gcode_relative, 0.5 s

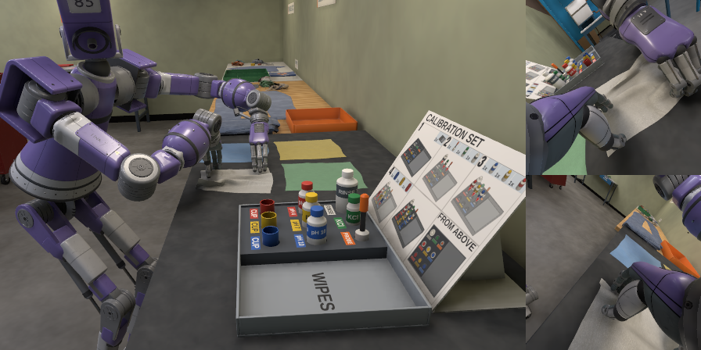R 353 161 15, 1 -1 -100, -33 94 -2, 37, tips 21 33 125, 21 84 125, 4 87 125, -13 83 121. L 488 249 29, -1 0 -100, -32 95 1, 65, tips 20 -25 124, 21 -105 124, 4 -106 125, -12 -107 122. Base. Camera 914 -978 480, -29 89 -36, 95 30 -3

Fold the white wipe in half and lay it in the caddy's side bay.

T1 G91 G1 X0.0 Y0.0 Z0.0 A0.0 B0.0 C0.0 S35.9
T2 G91 G1 X0.7 Y-0.3 Z-11.2 A0.0 B0.0 C0.0 S65.4
T2 M100 (index) 0.1 -0.1 0.0
